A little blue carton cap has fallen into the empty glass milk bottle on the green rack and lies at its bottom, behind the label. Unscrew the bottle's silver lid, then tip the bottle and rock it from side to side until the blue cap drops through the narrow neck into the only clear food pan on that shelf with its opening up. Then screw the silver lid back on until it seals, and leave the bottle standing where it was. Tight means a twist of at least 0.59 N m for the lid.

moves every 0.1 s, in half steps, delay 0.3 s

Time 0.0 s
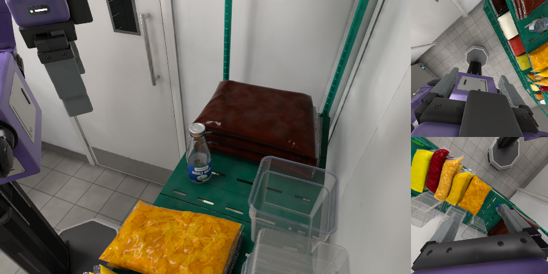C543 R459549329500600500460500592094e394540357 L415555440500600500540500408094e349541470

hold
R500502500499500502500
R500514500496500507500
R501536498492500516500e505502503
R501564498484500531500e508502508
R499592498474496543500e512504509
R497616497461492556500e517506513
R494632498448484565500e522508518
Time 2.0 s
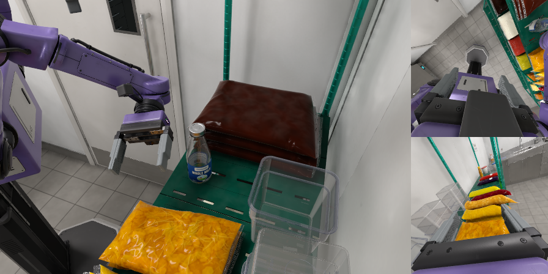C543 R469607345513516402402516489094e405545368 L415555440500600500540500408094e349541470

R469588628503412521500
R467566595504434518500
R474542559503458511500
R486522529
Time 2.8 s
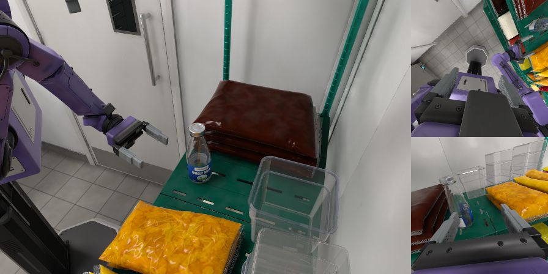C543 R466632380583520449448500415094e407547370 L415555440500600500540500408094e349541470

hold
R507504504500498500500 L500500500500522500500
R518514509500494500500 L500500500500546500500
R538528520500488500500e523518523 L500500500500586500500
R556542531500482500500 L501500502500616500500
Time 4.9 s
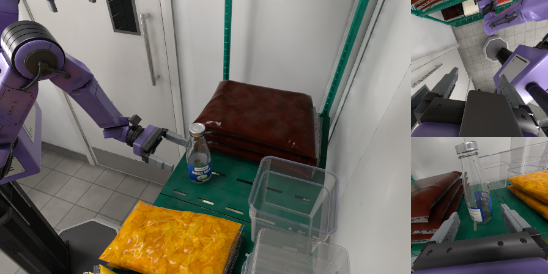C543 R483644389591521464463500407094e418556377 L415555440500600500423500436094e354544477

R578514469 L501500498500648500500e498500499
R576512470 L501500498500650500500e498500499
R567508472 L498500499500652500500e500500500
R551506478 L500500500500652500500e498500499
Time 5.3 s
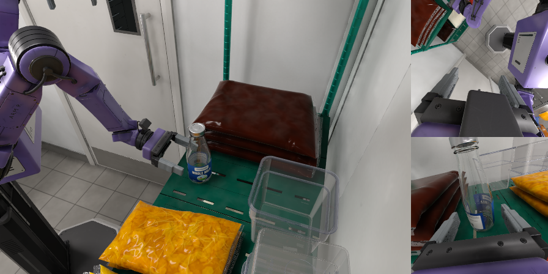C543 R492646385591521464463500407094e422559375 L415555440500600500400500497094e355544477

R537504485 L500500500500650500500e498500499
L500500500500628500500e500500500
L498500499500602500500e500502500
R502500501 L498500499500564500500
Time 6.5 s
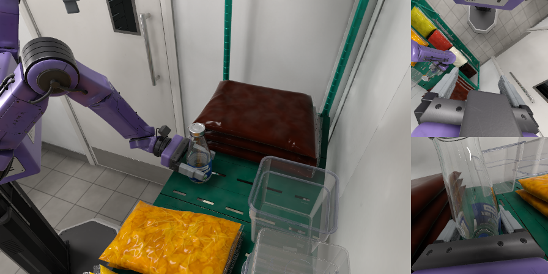C543 R503648381591521464463500407075e426562371 L415555440500600500468500595094e355544477

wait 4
R500494500 L504504501500504500474
R498486499 L508508502500510500500e503502503
R496474501 L517516505500520500500e511506507
R486464505500498500500 L525524507500528500500e520512511
R465460514500492500500 L531534506498538499500e528518518
R442460524500488500500 L537540508498544499500e534522521
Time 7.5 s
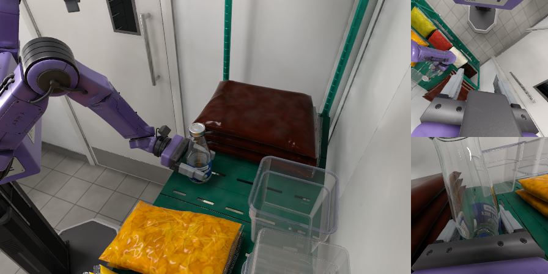C543 R503647381591521464464500407075e425561371 L416555440500600500471500596068e355545478

R414470535500480500500 L543544509500550500500e535524517
R393480546500476500500 L545546510501552498500e535524517
R383488558500476500500 L545546510501552498500e537526516
R383488569500478500500 L545546510501552498500e537528516
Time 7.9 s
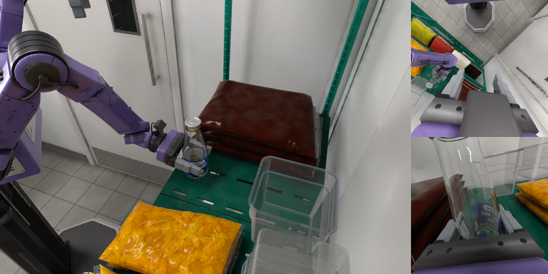C543 R498642383592521468467500405075e420555369 L421561441499600500490500600068e360548480

R398482583500482500500 L545546510500550500500e536528512
R413476597 L545546510500552500500e535526509
R431470612 L545546510500552500500e531526506
R442466626 L545546510500552500500e535530507
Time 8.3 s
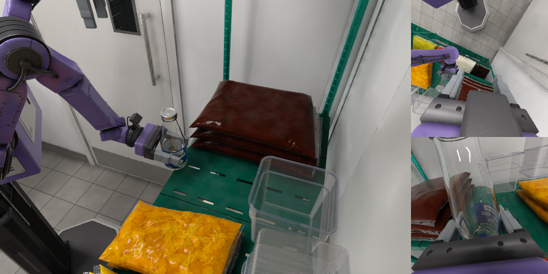C543 R480640392596521480479500402075e412551373 L429568443500600500518500598068e366552482

R450466636500496500500 L545546510498552499500e537536508
R455470641500490500500 L545546510498550499500e541542509
R458478644500484500500 L547548510498550499500e542544507
R462484645500478500500e493522550 L547548508501550498500e539540502
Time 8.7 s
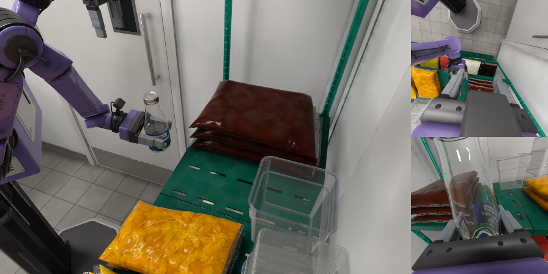C543 R470635409596521483483500401075e407550380 L436575444499600500545500589068e371556483

R466490638500474500500e508526541 L547546508501552498500e533536498
R472494625500474500500 L546546508501552498500
R479496596502478501500 L542542507500548500500
R484496568502484501500 L536538505500542500500
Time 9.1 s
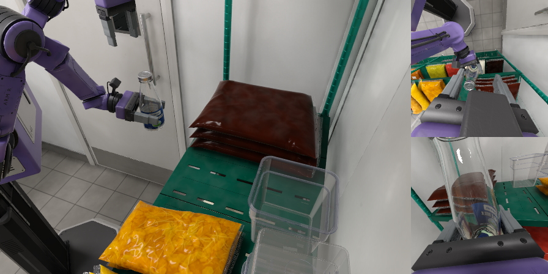C543 R463632431597521491490500400075e405553388 L443582446500600500567500574068e378563484

R490498539 L528528503500532500500
L520520503501524498500
hold
R498496501
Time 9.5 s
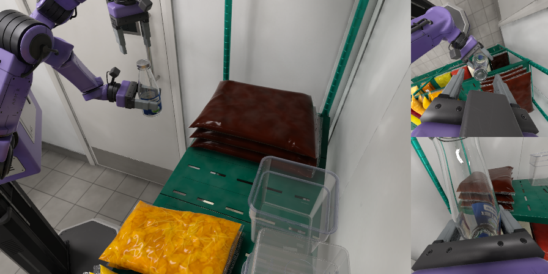C543 R460632446598521501501500400075e406556391 L450589447500600500584500555068e382568482

hold
L498500499
hold
hold
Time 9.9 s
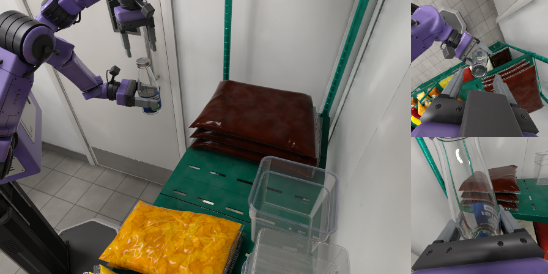C543 R460632447598521503503500400075e406556392 L452591447500600500588500548068e383570482

hold
hold
L498498499
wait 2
L499502498
L499508498
L499518498
R500498500 L499528498
L499534498
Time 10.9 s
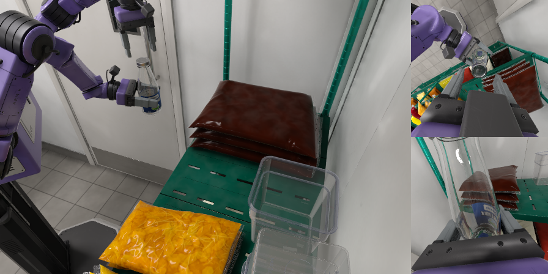C543 R460632447598521503503500400075e406556392 L452591447500600500588500548068e383570483

L499536498
L499530498
L498522499
L498512499
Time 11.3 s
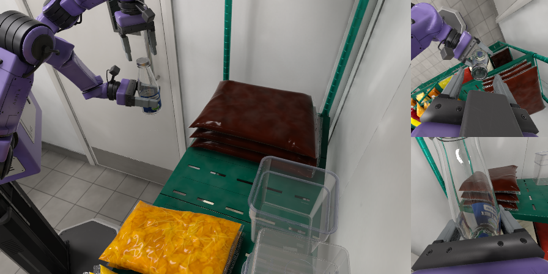C543 R460632447598521503503500400075e406556392 L452595447500600500588500548068e384572486

hold
hold
hold
L500500500500500500460
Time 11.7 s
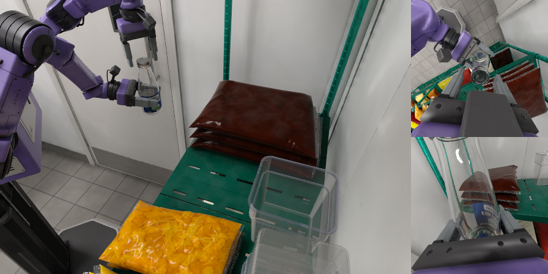C543 R460632447598521503503500400075e406556392 L452599447500600500588500548068e384573487

L498500499500500500460
L498500499500500500460
L499500498500500500490
L499500498500492500490
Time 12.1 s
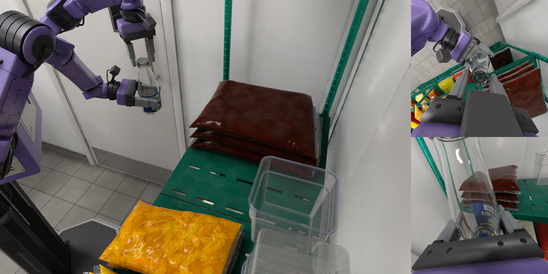C543 R460632447598521503503500400075e406556392 L452599447500600500588500548042e384573487

L499500498500480500490
L499500498500458500500
L499498498500434500500
L499498498500404500500e488476491
L498498499500378500500
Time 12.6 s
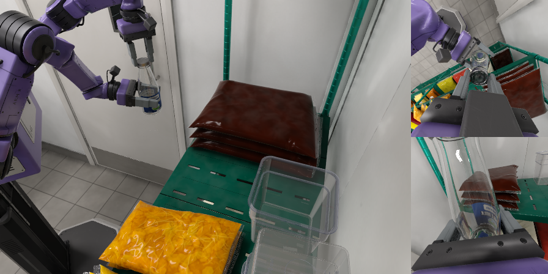C543 R460632448598521505505501400075e406555391 L452599447500600500586500551042e384572487

L498498499500360500500
L498498499500352500500
L498498499500352500500
L499498498500352500500e480468474
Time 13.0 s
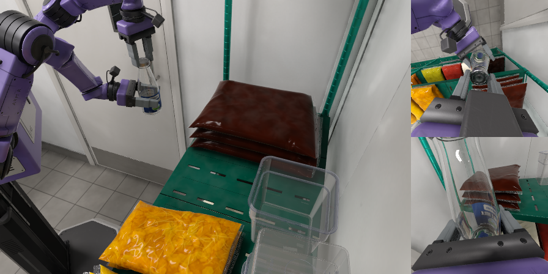C543 R460632447598521504504501400075e406556391 L452599447500600500553500585042e381568486

L499498498500352500500
L498498499500352500500
L498498499500352500500
L498498499500352500500
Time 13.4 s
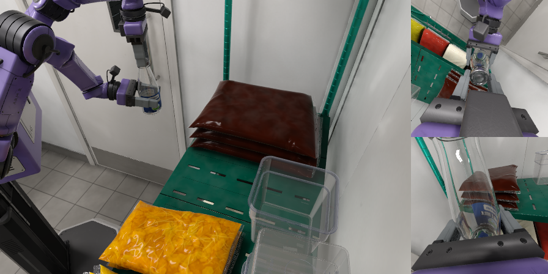C543 R460632447598521503503501400075e406556392 L452599447500600500476500597042e378562482

L498498499498352499500
L499498498498352499500
L499498498498352499500
L499498498499352502500
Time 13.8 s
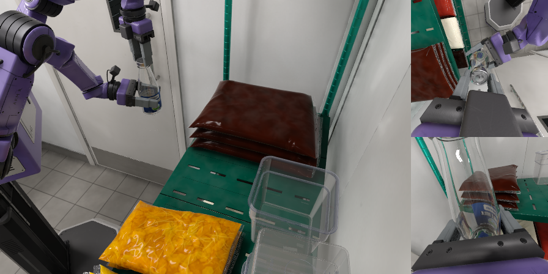C543 R460632447598522503503501400075e406556391 L452599447500600500414500551042e375558476

L499498498499352502500
L499498498498354499500e490492466
L497498497498354499500
L497498497498354499500e494496482
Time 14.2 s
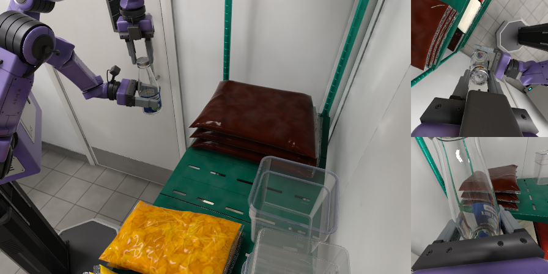C543 R460632447598522503503501400075e406556391 L452599447500600501403500474042e372555470

L499496498498352499500e497498489
L499498498498352499500e501500496
L499498498496352499500e500500500
L499498498496352499500e499500502
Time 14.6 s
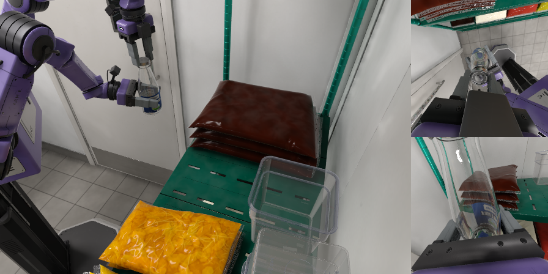C543 R460632447598522503503500400075e406556391 L452598447500600501450501413042e371554466

L499498498496362499500e499500502
L499496498498378499500e501500504
L499490498498408499500e504502509
L501476498498444499500
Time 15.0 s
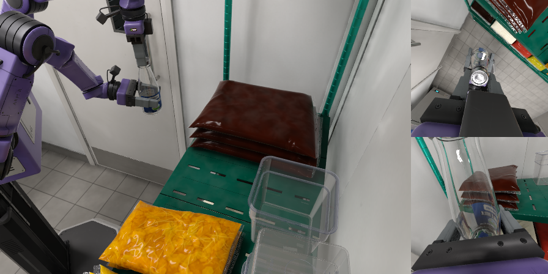C543 R460632447598521503503500400075e406556391 L452598447500600501527501404042e371554465

L500464500
L500454500
L498458499
hold
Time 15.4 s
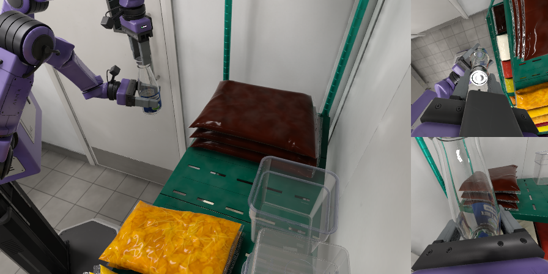C543 R460632447598521503503500400075e406556392 L452596447500600500569500427042e372555466

hold
L498496499
hold
hold
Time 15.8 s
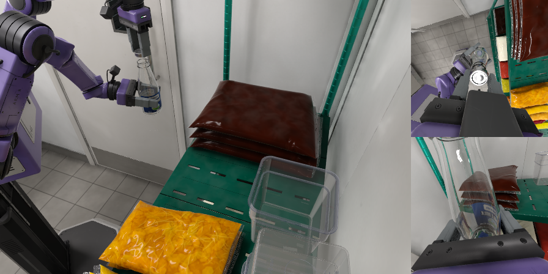C543 R460632447598521503503500400075e406556392 L452591447500600500570500429042e373556465

R501498488496500499500
R507496473492502498500
R517494444484504498500
R527490420478506498500
R537480396471508501500
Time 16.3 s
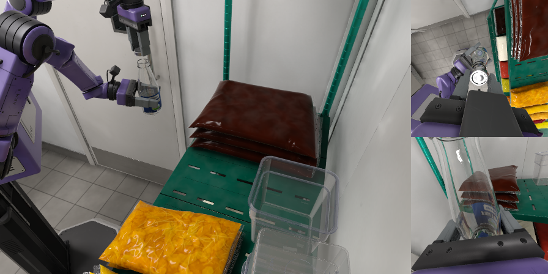C543 R460632446598521502503499400075e406555391 L452590447500600500570500428042e373556465

R545466382465510501500e489460431
R551448375460512502500e480454420
R555432378458514503500e470454416
R556420380456516503500e465456414
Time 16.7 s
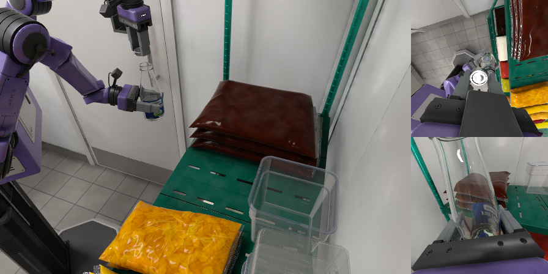C543 R466629432598520496499485401075e406551384 L452590447500600500570500428042e373556465

R556414382456516503500e462462418
R558414383458516503500e459466421
R559416383458514503500e460472425
R565422385462512504500e466480431
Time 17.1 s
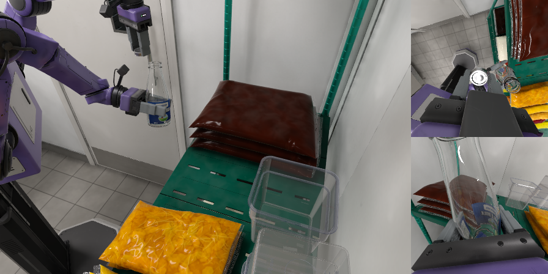C543 R474619414597520484493462408075e401544371 L452590447500600500570500428042e373556465

R574430385464508505500e479488428
R579440386467506506500e505500410
R586448386471504507500e530516386
R589454387473502507500e548534366
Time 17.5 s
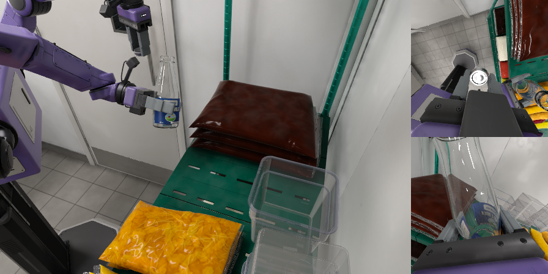C543 R485607396595518474488442419075e396541359 L452590447500600500570500428042e373556465

R592456384473502507500e554550355
R592458384473500507500e552566355
R592458384473500507500e547576361
R592458386473500507500e539582376
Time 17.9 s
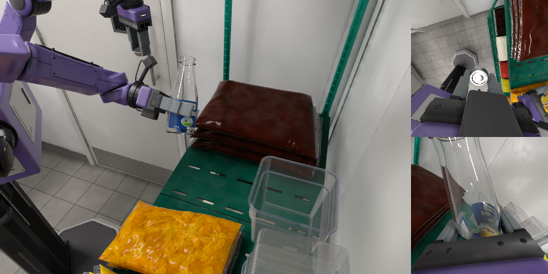C543 R498599378594518470490430429075e401544341 L452590447500600500570500428042e373556465

R591456387473502507500e531580397
R591456387473500507500e523568421
R591456387473500507500e516550448
R591456387473500507500
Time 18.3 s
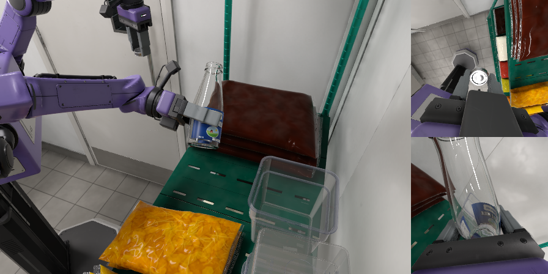C543 R513593360593518467494420440075e408556320 L452590446500600500570500428042e373556465

R589458387471502507500
R590462391469504508500
R592472392466506512500
R596482395463508513500
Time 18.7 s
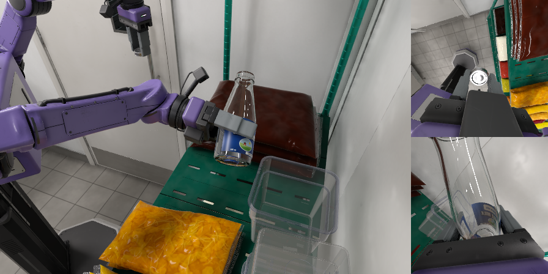C543 R528588342592517464498412453075e410563314 L452590446500600500570500428042e373556465

R595490399461510515500
R590494410461512515500
R578496421463510513500
R560496443470508511500
